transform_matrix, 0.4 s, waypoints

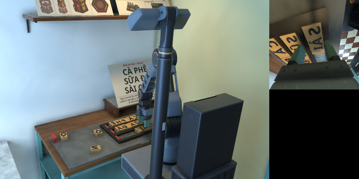R 392 -77 71, -1 -1 -100, -100 0 1, 60. Base. Camera -711 695 790, 79 -50 -35, -52 -85 4
matrix: 0.005 -1.000 -0.006 0.392 -1.000 -0.005 -0.008 -0.077 0.008 0.006 -1.000 0.071; gripper: 0.060
base: 0.000 0.000 0.000

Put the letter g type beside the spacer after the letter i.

matrix: -0.143 -0.990 -0.016 0.413 -0.989 0.144 -0.029 -0.218 0.031 0.012 -0.999 0.076
